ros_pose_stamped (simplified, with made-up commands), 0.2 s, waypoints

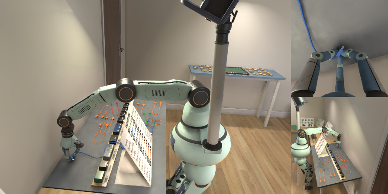R 660 130 15, -1 0 -100, 79 61 -1, 8, tips 0 -13 147, 9 8 145, -9 7 145. Base. Camera 191 1072 843, 6 -91 -41, -100 -8 4
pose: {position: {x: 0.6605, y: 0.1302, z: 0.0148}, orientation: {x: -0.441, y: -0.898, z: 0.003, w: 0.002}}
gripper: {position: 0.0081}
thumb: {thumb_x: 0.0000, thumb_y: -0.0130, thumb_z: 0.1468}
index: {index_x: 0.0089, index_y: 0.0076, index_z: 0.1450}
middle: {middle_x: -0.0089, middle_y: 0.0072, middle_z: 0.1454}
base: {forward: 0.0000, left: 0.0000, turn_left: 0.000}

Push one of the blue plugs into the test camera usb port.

pose: {position: {x: 0.6586, y: 0.1314, z: 0.0208}, orientation: {x: -0.452, y: -0.892, z: 0.003, w: 0.002}}
gripper: {position: 0.0000}
thumb: {thumb_x: 0.0000, thumb_y: -0.0066, thumb_z: 0.1442}
index: {index_x: 0.0058, index_y: 0.0037, index_z: 0.1429}
middle: {middle_x: -0.0049, middle_y: 0.0030, middle_z: 0.1429}
